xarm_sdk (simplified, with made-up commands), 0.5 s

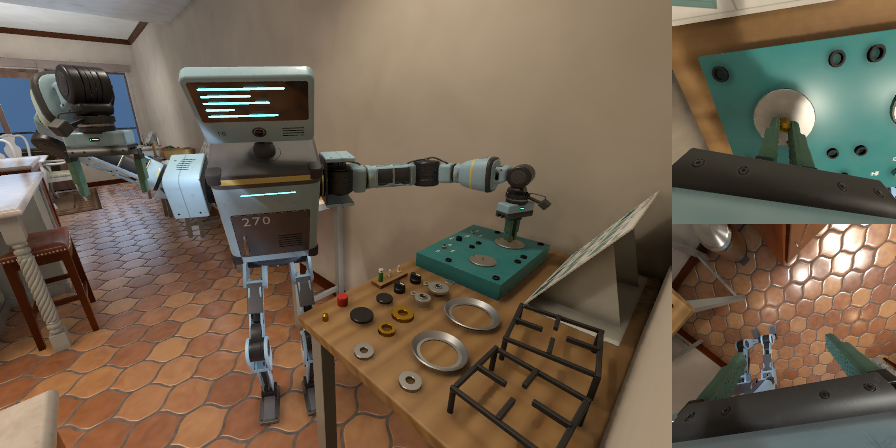R 375 -324 1196, 0 0 -100, 0 -100 0, 110. L 308 794 929, 2 0 -100, 13 -99 0, 14. Base. Camera 1112 24 1343, -92 19 -35, 21 98 -2
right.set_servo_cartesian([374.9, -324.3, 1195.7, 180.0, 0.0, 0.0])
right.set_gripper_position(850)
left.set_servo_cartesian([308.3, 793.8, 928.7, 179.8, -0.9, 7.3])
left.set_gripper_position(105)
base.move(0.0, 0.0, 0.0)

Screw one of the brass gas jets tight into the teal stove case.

right.set_servo_cartesian([374.4, -324.5, 1195.8, 180.0, 0.0, 0.0])
left.set_servo_cartesian([306.6, 790.4, 929.0, 179.9, -0.9, 7.4])
left.set_gripper_position(1)
base.move(0.0, 0.1, 0.0)
